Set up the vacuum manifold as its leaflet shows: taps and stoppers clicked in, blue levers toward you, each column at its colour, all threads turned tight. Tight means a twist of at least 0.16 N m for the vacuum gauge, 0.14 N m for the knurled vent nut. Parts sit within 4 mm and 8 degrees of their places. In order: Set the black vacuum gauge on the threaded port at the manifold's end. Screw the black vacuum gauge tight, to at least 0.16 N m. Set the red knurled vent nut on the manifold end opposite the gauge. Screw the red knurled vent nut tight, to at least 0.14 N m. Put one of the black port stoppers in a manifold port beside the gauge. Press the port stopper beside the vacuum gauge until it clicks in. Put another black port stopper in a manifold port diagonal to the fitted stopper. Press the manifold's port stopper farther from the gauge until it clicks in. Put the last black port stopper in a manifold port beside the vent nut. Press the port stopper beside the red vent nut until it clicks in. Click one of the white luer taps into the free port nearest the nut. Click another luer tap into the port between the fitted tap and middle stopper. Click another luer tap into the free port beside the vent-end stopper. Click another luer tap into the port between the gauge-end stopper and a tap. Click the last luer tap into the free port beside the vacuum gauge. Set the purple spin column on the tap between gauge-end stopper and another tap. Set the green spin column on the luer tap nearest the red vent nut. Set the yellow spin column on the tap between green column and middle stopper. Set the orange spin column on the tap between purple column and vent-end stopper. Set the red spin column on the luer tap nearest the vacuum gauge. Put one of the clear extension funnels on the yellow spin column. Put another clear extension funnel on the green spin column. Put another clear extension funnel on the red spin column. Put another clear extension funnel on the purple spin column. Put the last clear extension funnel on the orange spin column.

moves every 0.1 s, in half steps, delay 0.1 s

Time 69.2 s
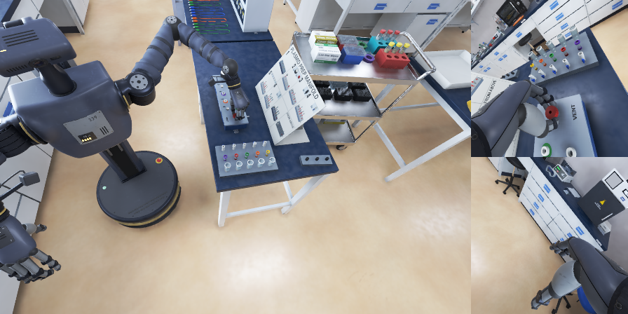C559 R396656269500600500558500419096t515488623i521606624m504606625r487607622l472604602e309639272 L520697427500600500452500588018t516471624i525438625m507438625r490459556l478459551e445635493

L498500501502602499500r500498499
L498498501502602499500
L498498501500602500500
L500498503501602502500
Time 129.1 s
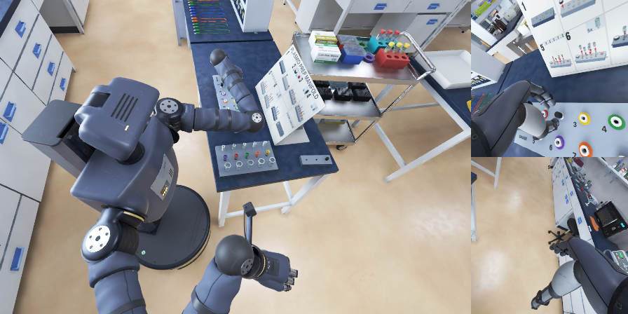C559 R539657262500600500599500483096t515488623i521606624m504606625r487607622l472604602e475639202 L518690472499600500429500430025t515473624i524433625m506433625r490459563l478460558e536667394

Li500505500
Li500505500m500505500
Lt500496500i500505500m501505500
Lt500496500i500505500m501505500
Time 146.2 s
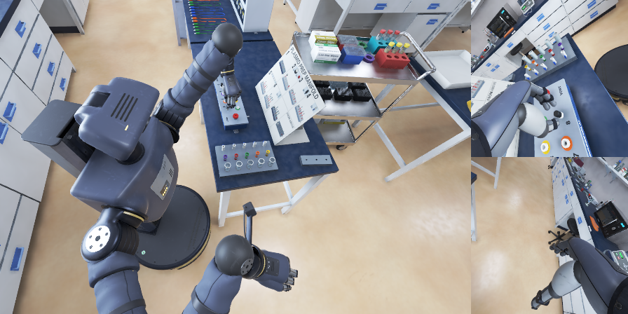C559 R539657261500600500599500483096t515488623i521606624m504606625r487607622l472604602e475639202 L510691442500600500459500591025t515474624i525434626m507434625r490459559l478460554e504593408

Lt500499500l501501504
Lr500501505l501501504
Lr500500502
Lt500495500i500503500m500504500r500500502l500500502
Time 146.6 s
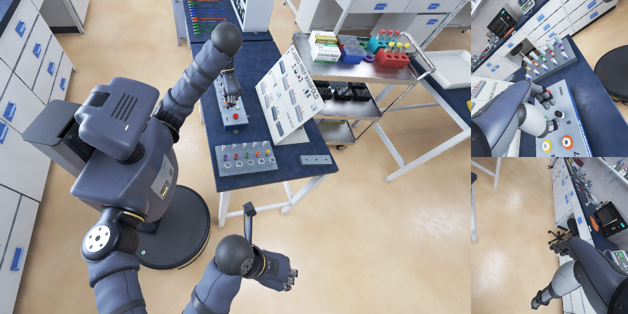C559 R539657262500600500599500483096t515488623i521606624m504606625r487607622l472604602e475639202 L510690442500600500459500591025t515473624i524433625m507434625r490460565l479461558e504592407

Li500504500m500505500
Lt500495500i500504500m500505500
Lt500495500i500504500m500505500
Lt500496500i500504500m500505500
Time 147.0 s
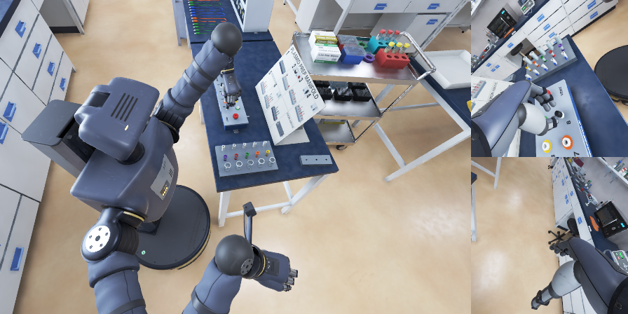C559 R539657262500600500599500483096t515488623i521606624m504606625r487607622l472604602e475639202 L510690442500600500459500591015t515468624i524437625m507439625r490459566l478461560e504592407

Lt500496500i500504500m500505500
Lt500495500i500504500m500505500
Lt500495500i500504500m500505500
Lt500495500i500504500m500505500
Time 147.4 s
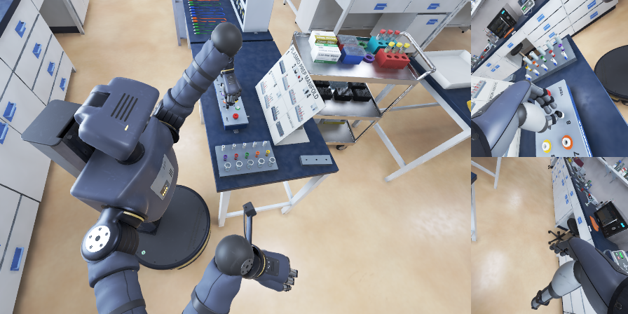C559 R539657262500600500599500483096t515488623i521606624m504606625r487607622l472604602e475639202 L510690442500600500459500591004t515463625i524442625m507445625r490459566l478461560e504592407

Lt500495500i500505500
Li500505500
L500502500t500498499i499502500
Lt500490496i498503498m499506497r500500499l500500499
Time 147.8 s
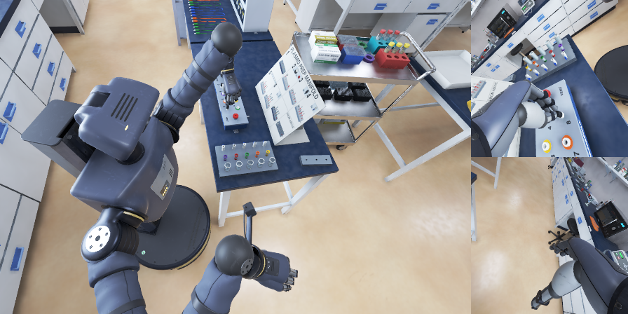C559 R539657262500600500599500483096t515488623i521606624m504606625r487607622l472604602e475639202 L510690442500600500459500591000t515459625i524447625m507448626r490459566l478461560e504592407

Lt502478491i497508496m498511494r500500497l501500497
L500502500t503476489i498510495m498512493
L500510500t502486495i499506498m500507497r500500497l501499497
L500518500t501497499i500502499m502500500r500500497l501499497
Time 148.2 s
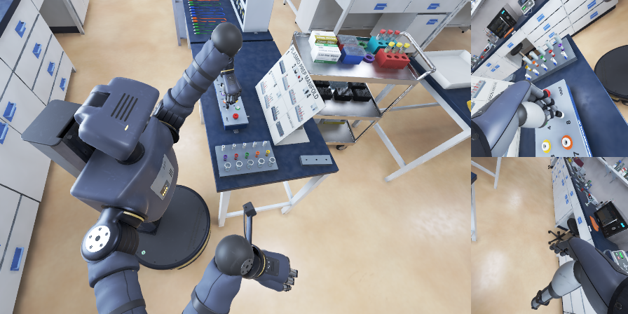C559 R539657261500600500599500483096t515488623i521606624m504606625r487607622l472604602e475639202 L510691442500600500459500591000t515452622i524447625m503455623r490460563l479461557e504593407

L497524502t500502501i499501500m503497502r500500497
L495528504t499501500r500500497l500500498
L494530505t499496498i499505499m500501500r499499498l499499499
L495540506t501484492i497512495m499507496
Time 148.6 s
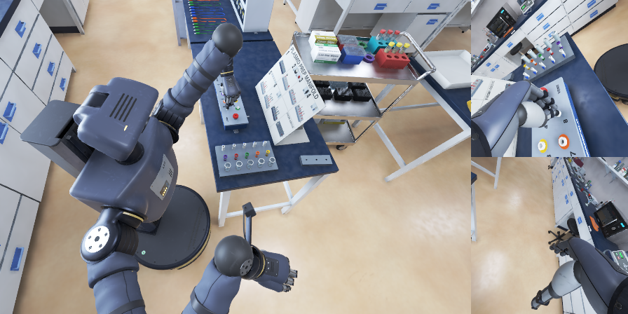C559 R538656261500600500599500483096t515488623i521606624m504606625r487607622l472604602e475639202 L510694443501600500459500591000t516452622i524444626m506452624r490459560l479460554e505594410

L495542506t503474485i496518492m498513492r500499499l500499499
L495544504t503474486r500499498
Lt503476487m499513492l500499498
Lt503479488r500499498
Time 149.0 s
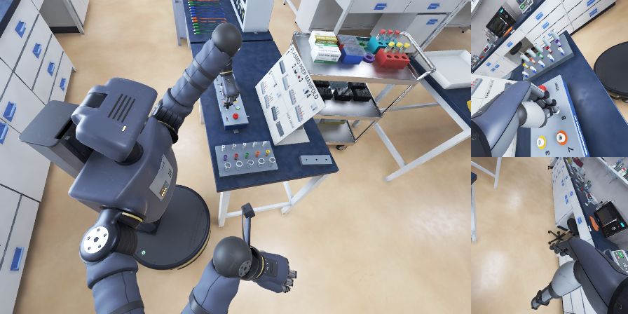C559 R538657261500600500599500483096t515488623i521606624m504606625r487607622l472604602e475639202 L509694444502600501459500591000t517445619i526451624m506453624r490458558l478459553e505595411

L498540494t502481489i494510495r500499498
L502534493i494508496
L509512488t502486492m499507496
L515490483i496510495
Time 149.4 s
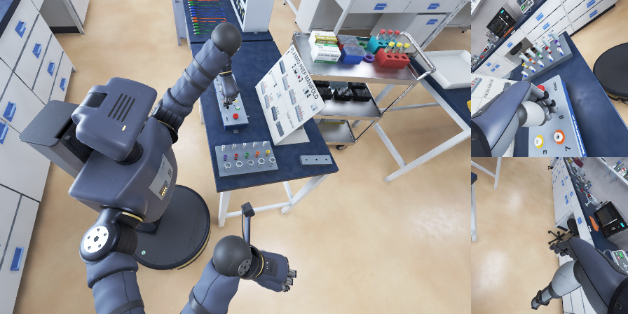C559 R538656262500600500599500483096t515488623i521606624m504606625r487607622l472604602e475640202 L508695444501600500459501591000t515441617i522451623m505460619r490457556l478458551e505595411

R504500499 L515468486i497511494
R502500499 L506452495t503488492i498509496m499503498r500499499l500499499
L500466500t501495497i500506499m499499500r500499498l500499498
Lt502503501i502500502m499494502
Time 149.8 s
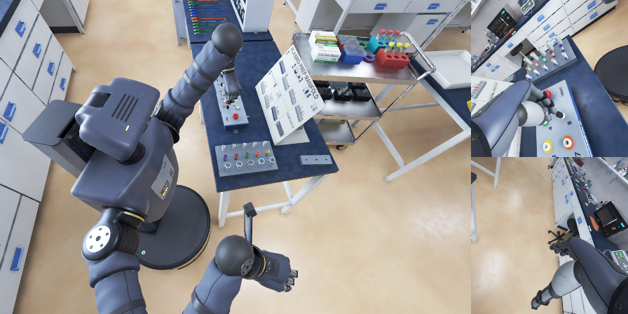C559 R538657261500600500599500483096t515488623i521606624m504606625r487607622l472604602e475639202 L510688442500600500459500591000t516440617i523451624m505460619r490457555l478457550e504592406

L501500502t499512505i502497502m499491504r499499498l500499498
R501500502 Lt499514506i501497501m500490504r499500500l501501500
R500500500 L499500498t499513505r500501503l501502503
R499500498 L499500498r500502504l501502504e518512491
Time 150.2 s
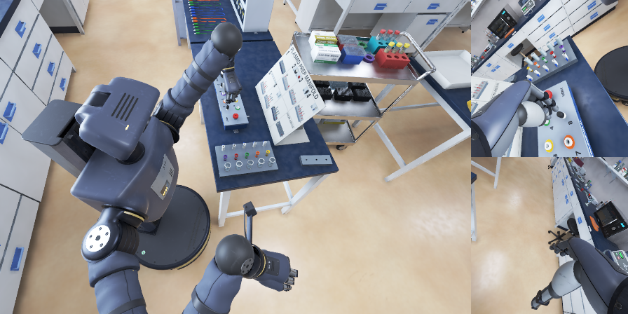C559 R539656262500600500599500483096t515488623i521606624m504606625r487607622l472604602e475639202 L510688442500600500459500591000t516443618i525449625m505457619r490456554l478458549e503592406

Li501499501r500501504l501501504e541528481
Lt497512504i501498501r500501503e551538478
Lt497512504l501501502e550540479
Lm499492504e541536484
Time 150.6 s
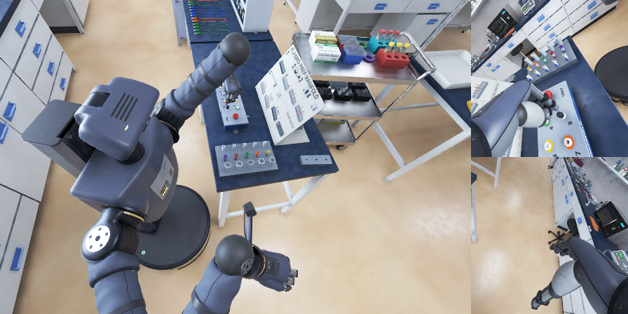C559 R539656262500600500599500483096t515488623i521606624m504606625r487607622l472604602e475639202 L510688442500600500459500591000t516444618i526447626m505457619r490458559l478459554e510597403

Lt497511504
Li501498501m499492505
Lt497511503
Lt496511503
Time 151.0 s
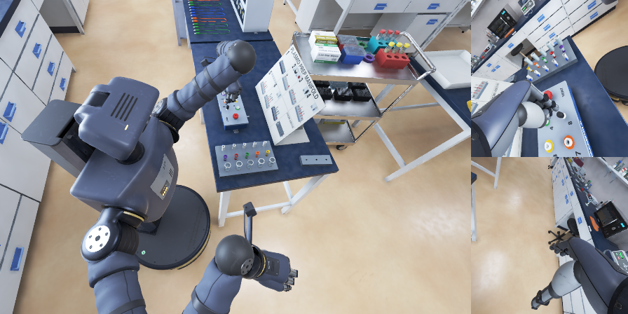C559 R539656262500600500599500483096t515488623i521606624m504606625r487607622l472604602e475639202 L510688442500600500459500591000t516445618i526448626m505457619r490459560l479460555e515601401

Li501498500m499492505
L500498500500498500500t496511504i502496501m498491505r500500501
L500486500500492500500t495517505i503493502m498487506r500500502l500500501
L500470500500482500500t495526505i503486503m498478506r500500503l500500503e475472491
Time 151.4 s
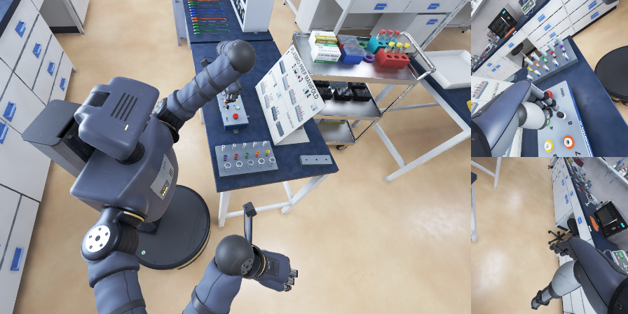C559 R539656262500600500599500483096t515488623i521606624m504606625r487607622l472604602e475639202 L510687442500600500457500590000t516449619i528445627m504454621r490459561l479460555e515601400

L500446500502462499500t495528503i501486501m499476504r500499503l500500503e445442484
L499424498502442499500t498519501i500486501m501484501r500500502l500500503e439436466
L497416500500428500500t501508501i498492499r500500502e460456445
L500424500500428500500t502502501
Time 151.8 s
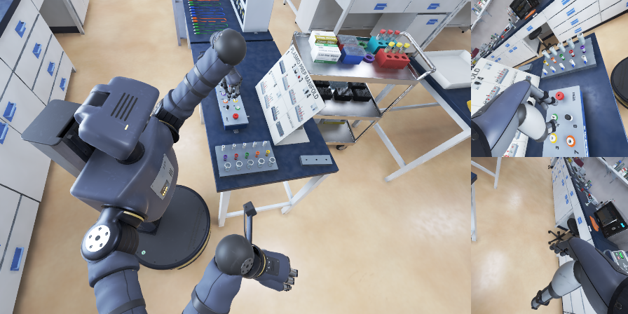C559 R538656262500600500599500483096t515488623i521606624m504606625r487607622l472604602e475639202 L510675442501600501431500572028t511476622i528433629m503431625r490458564l478460558e506591397

L503450500500446500500i497499497m501500500r500501501
L502476499500468500500t502499501i498500498m501501501r500501501l501501501
L498494501500486500500m501501501
L498500501500496500500m501501500r500501501
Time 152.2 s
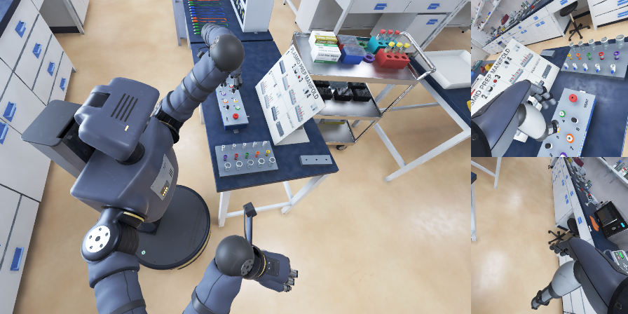C559 R539657261500600500599500483096t515488623i521606624m504606625r487607622l472604602e475639202 L510665442500600501410500544030t513476623i525431626m505431625r490459565l479461559e504589386

Li499500500
hold
Lt501499500i499500499m501500500
L505498506499498498500
L515492516498492497500
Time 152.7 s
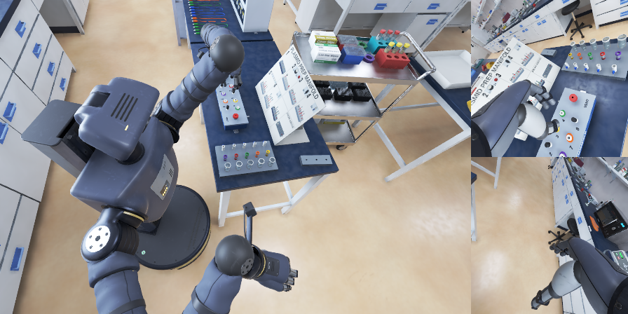C559 R539657261500600500599500483096t515488623i521606624m504606625r487607622l472604602e475639202 L510665443501600501410500543029t514475624i524432625m506431625r490460566l479461560e504589386

L529486531495484494500
L540478545491478492500
L552470558487472487500e509510541
L565462568484466482500e511514547
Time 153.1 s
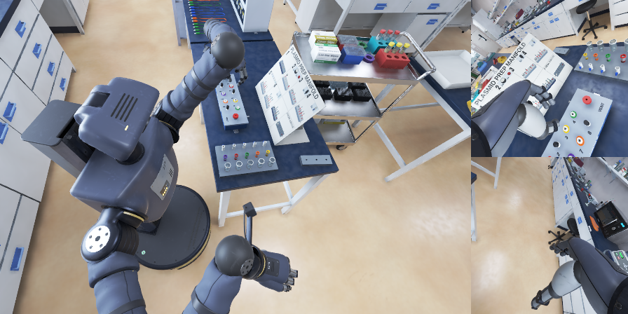C559 R539656261500600500599500483096t515488623i521606624m504606625r487607622l472604602e475639202 L519661451507600495404508528028t515475624i524431625m506431625r490460566l479461560e505590392

L574454577480464477500e509518554
L579446580475464474500e506520561
L581438582468466472500e506524566
L581432579463468468500e503526569
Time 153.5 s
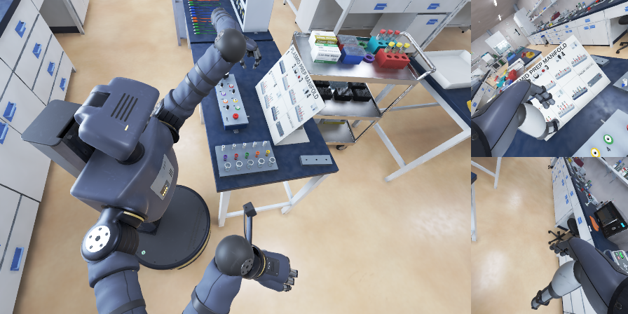C559 R539657261500600500599500483096t515488623i521606624m504606625r487607622l472604602e475639202 L534651466524596483403525503028t515475624i524431625m506431625r490460566l479461560e507593402

L577428574459472466500e500530568
L570424567456478466500e498534570
L560424558453484465500e497536568
L549426548452492467500e492536565
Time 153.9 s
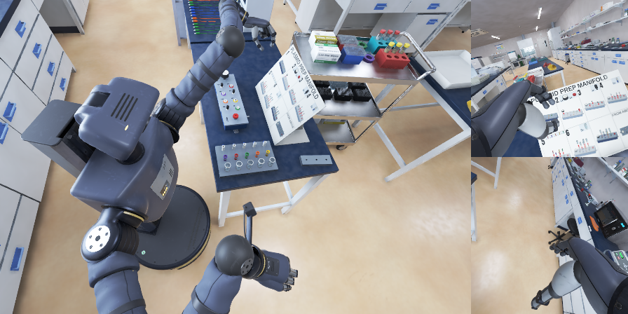C559 R539657262500600500599500483096t515488623i521606624m504606625r487607622l472604602e475639202 L551634480550578462413543475028t515475624i524431625m506431625r490460566l479461560e507599417

L538430539452498471500e490534559
L527436532455502474500e490534553
L518444524457506477500e490532546
L509454515463508481500e488528537
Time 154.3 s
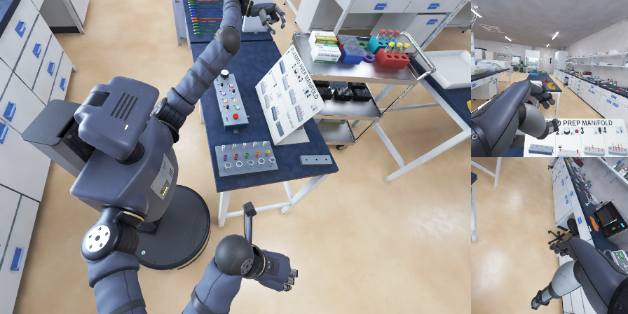C559 R539656262500600500599500483096t515488623i521606624m504606625r487607622l472604602e475639202 L559619487563550440423548459028t515475624i524431625m506431625r490460566l479461560e505607429

L505462509471508485500e489522529
L500472507477508490500e491518522
L501482504485506494500e497512515
L500492503e498506507
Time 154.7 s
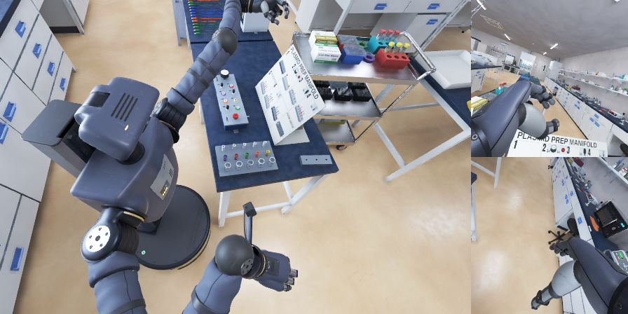C559 R539656262500600500599500483096t515488623i521606624m504606625r487607622l472604602e475639202 L559611489562530428424546454028t515475624i524431625m506431625r490460566l479461560e502613437

hold
hold
L499498498500500500500
hold
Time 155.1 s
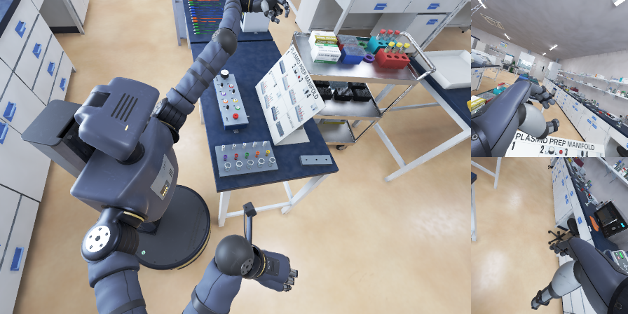C559 R539657261500600500599500483096t515488623i521606624m504606625r487607622l472604602e475639202 L559610489562529427424546454028t515475624i524431625m506431625r490460566l479461560e502613437

L500500500
L500504503500498500500
L499510508500496500500
L495516516499494498500e508514504
L491522525499490498500e512522506
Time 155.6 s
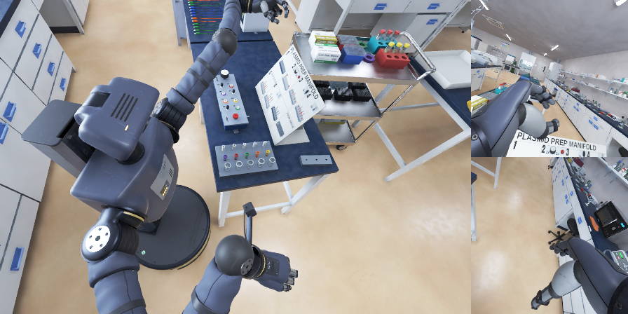C559 R539657261500600500599500483096t515488623i521606624m504606625r487607622l472604602e475639202 L559612490564529429425546452028t515475624i524431625m506431625r490460566l479461560e502613437

L489528531502486499500e514526505
L482530536502484499500e513530507
L478532540504482499500e515534509
L470534546506478498500e516540511
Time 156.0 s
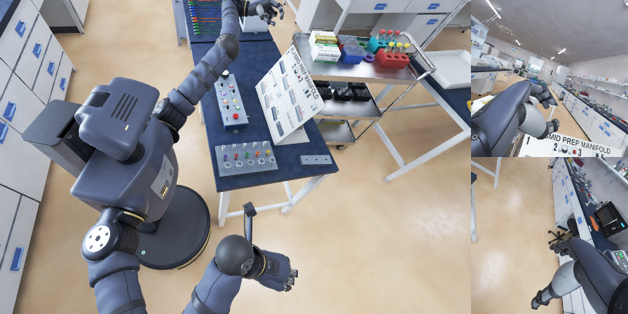C559 R539656261500600500599500483096t515488623i521606624m504606625r487607622l472604602e475639202 L556617498571529436431547445028t515475624i524431625m506431625r490460566l479461560e505619439

L463532551510474497500e516546511
L455526550516472498500e514548512
L447518549520472497500e511554514
L440508544526472498500e506558518
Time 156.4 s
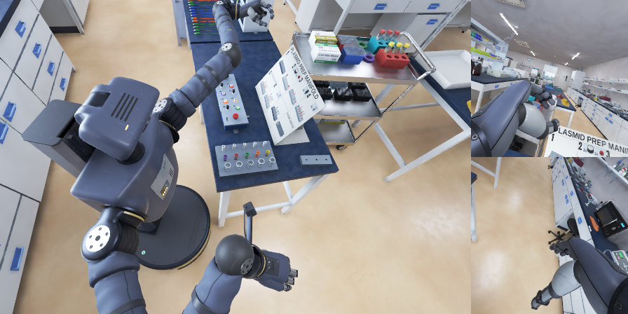C559 R539656262500600500599500483096t515488623i521606624m504606625r487607622l472604602e475639202 L547624510584534457445556438028t515475624i524431625m506431625r490460566l479461560e508631442

L438496538532472498500e503562518
L437480526539474498500e499560518
L439466512544478499500e491558522
L445454494551482501500e487558523
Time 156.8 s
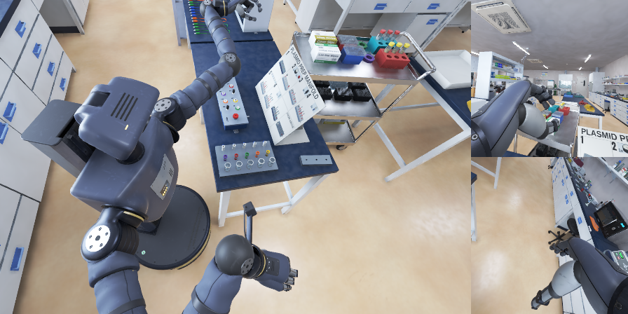C559 R539656262500600500599500483096t515488623i521606624m504606625r487607622l472604602e475639202 L535622517589541481456570444028t515475624i524431625m506431625r490460566l479461560e509641445

L456442476558488503500e483556521
L471436452562496505500e479556521
Re500502500 L489436430565502508500e471554522
L508440408567510512500e469550522
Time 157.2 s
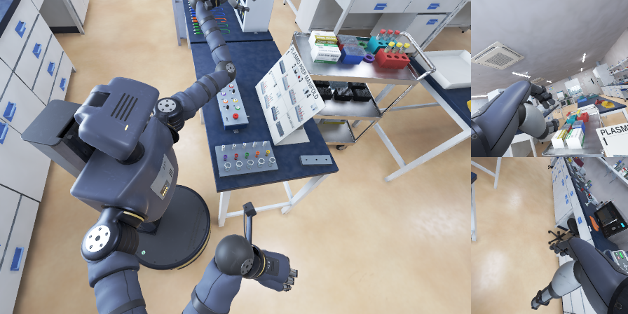C559 R539657262500600500599500483096t515488623i521606624m504606625r487607622l472604602e475640202 L527610511588547508456586476028t515475624i524431625m506431625r490460566l479461560e505653449

L524452388568518516500e467542520
L538470369569528520500e463536521
L550492358565536526500e459532522
L555516349560542529500e462524519
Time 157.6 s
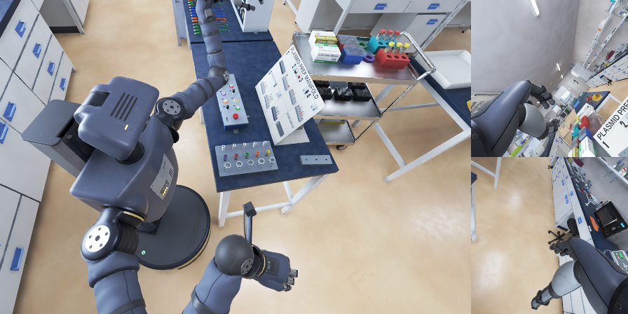C559 R539656262500600500599500483096t515488623i521606624m504606625r487607622l472604602e475639202 L533601487583552521444578527028t515475624i524431625m506431625r490460566l479461560e498662454

L554542344556548533500e465516517
L547566345550552535500e461514518
L536586351543554540500e462510517
L523602359536554543500e470504513
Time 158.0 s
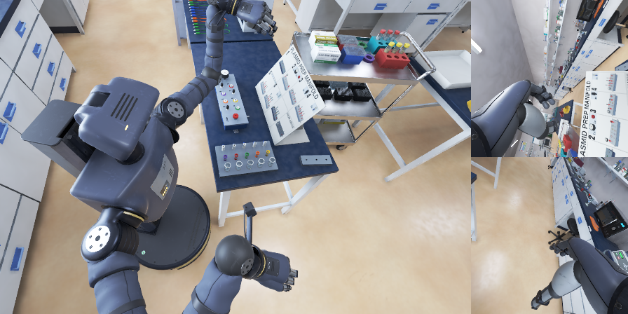C559 R539657261500600500599500483096t515488623i521606624m504606625r487607622l472604602e475639202 L544613453574565517445543572028t515475624i524431625m506431625r490460566l479461560e489666458

L504610371528554546500e471502512
L489612385523552546500e473496511
L475610398517550545500e475496510
L463604412513546546500e475492510
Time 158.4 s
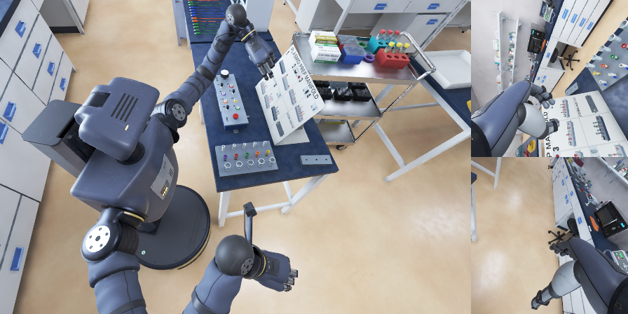C559 R539656262500600500599500483096t515488623i521606624m504606625r487607622l472604602e475639202 L542640424550587508473507596028t515475624i524431625m506431625r490460566l479461560e481666461

L455594426507542545500e480492507
L450580438505536542500e486492505
L449568451502532539500e486490505
L452556461501526534500
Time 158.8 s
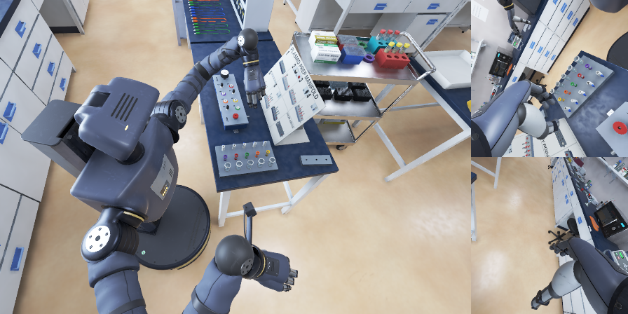C559 R539657261500600500599500483096t515488623i521606624m504606625r487607622l472604602e475640202 L531659409521598502500498600028t515475624i524431625m506431625r490460566l479461560e477664463

L458544469500522530500
L464534477500518526500e492490503
L472522484499512518500e492492503
L481514489499508511500e498500501
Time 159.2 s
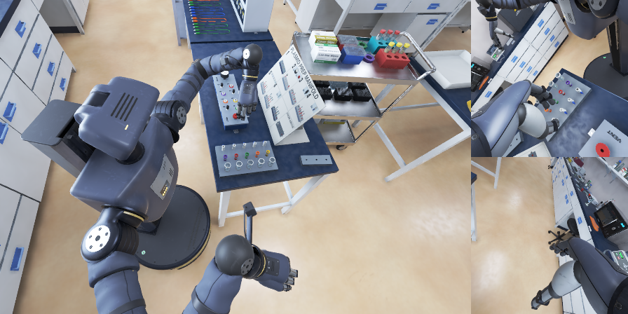C559 R539657262500600500599500483096t515488623i521606624m504606625r487607622l472604602e475639202 L522667404503600501514499599028t515475624i524431625m506431625r490460566l479461560e476663463

L491506495499504506500e498500501
Le500500500
hold
hold
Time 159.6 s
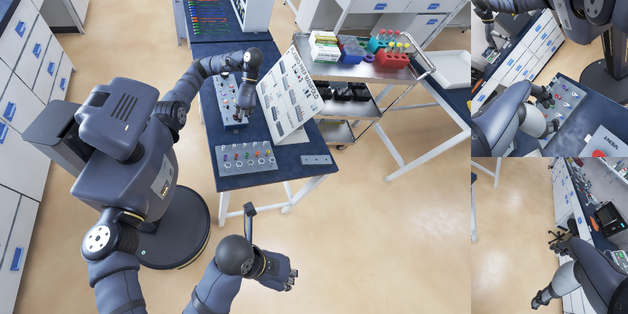C559 R539656262500600500599500483096t515488623i521606624m504606625r487607622l472604602e475639202 L521668403500600500516500599028t515475624i524431625m506431625r490460566l479461560e476663463

L500500500
L499502498500502500500
L495504494498510501500
L489514486500522500500
L480528477500536500500e483442508
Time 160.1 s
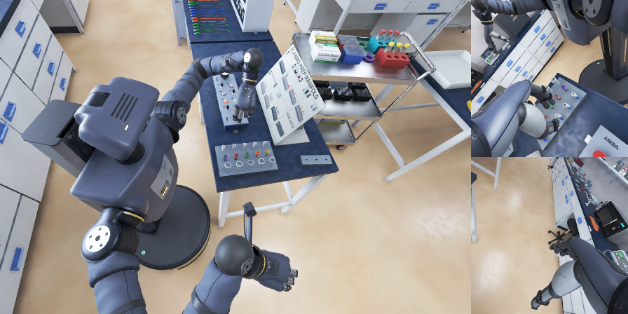C559 R539657262500600500599500483096t515488623i521606624m504606625r487607622l472604602e475639202 L521668402500600500519500598028t515475624i524431625m506431625r490460566l479461560e476662463

L473546468500550500500e474388505
L468560459500562500500e487358493
L467570454500568500500e520370474
L466574453498568501500e549404462
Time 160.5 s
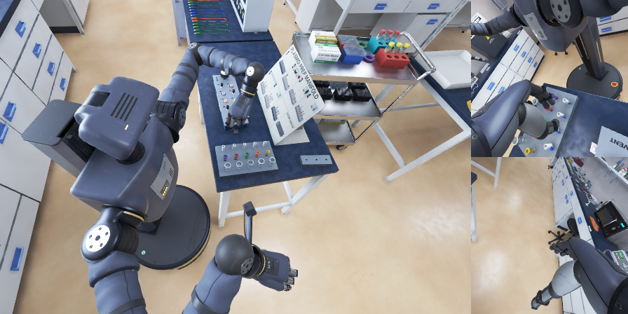C559 R538656262500600500599500483096t515488623i521606624m504606625r487607622l472604602e475639202 L515677396500600501551499586028t515475624i524431625m506431625r490460566l479461560e472641464

L468570459497562500500e558434460
L474562467497552500500
L482548476497538500500
L489532486499524498500
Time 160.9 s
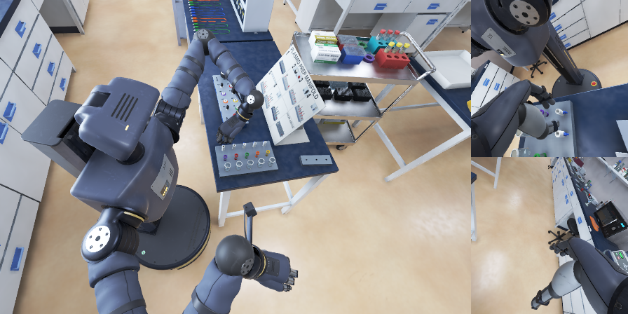C559 R539656261500600500599500483096t515488623i521606624m504606625r487607622l472604602e475639202 L509692387500600500584500554028t515475624i524431625m506431625r490460566l479461560e484624455

L495516494499512498500
L497506500
hold
hold
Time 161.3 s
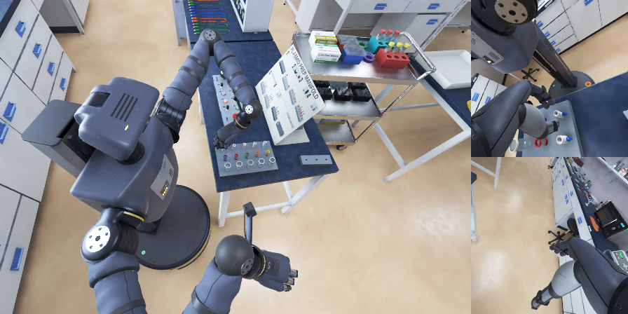C559 R539657262500600500599500483096t515488623i521606624m504606625r487607622l472604602e475639202 L507697385500600500590500544028t515475624i524431625m506431625r490460566l479461560e489623452

hold
L499512498t500497500i500504500m500504500
L499526498
L497528500t500497500i500504500m500504500
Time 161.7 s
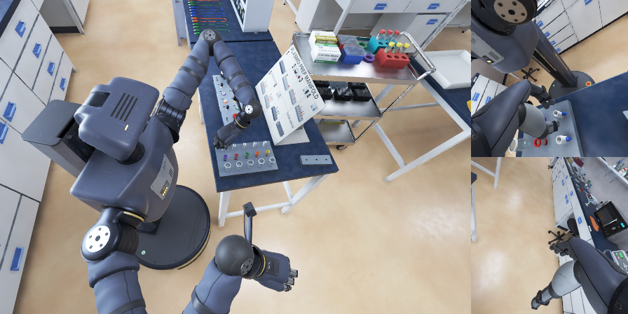C559 R539657261500600500599500483096t515488623i521606624m504606625r487607622l472604602e475639202 L507699385500600500590500544025t515473624i524433625m506433625r490460566l479461560e490623452

L500522500t500497500i500504500m500504500
L500514500i500504500m500504500
L500508500t500497500i500505500m500504500
Lt500497500i500505500m500505500
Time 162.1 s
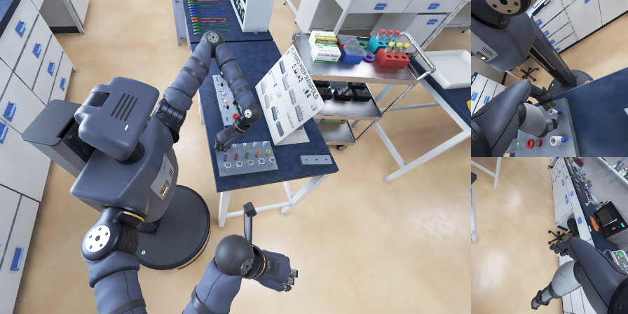C559 R539657262500600500599500483096t515488623i521606624m504606625r487607622l472604602e475639202 L507703385500600500590500544018t515470624i524438625m506438625r490460566l479461560e491624452

Lt500497500i500505500m500504500
Lt500497500i500505500m500505500
Lt500497500i500505500m500505500
Lt500497500i500505500m500505500
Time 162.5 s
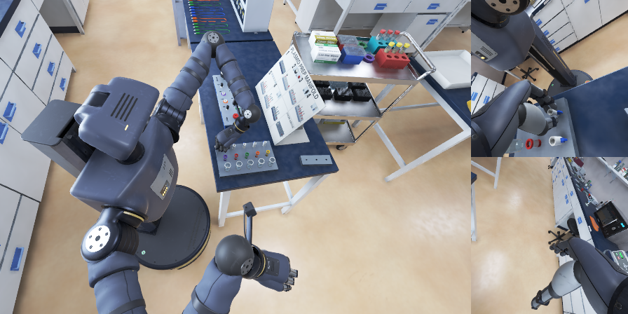C559 R539657262500600500599500483096t515488623i521606624m504606625r487607622l472604602e475639202 L507703385500600500590500544008t515467624i524444626m506444625r490460566l479461560e491624452

Lt500500501i500501500m500501500
Lt501494498i499502498m500502498r500500499l500500499
Lt501488496i498504498m499504497r500500497l500500497
L500498500t502485495i498506498m499506497l501500497
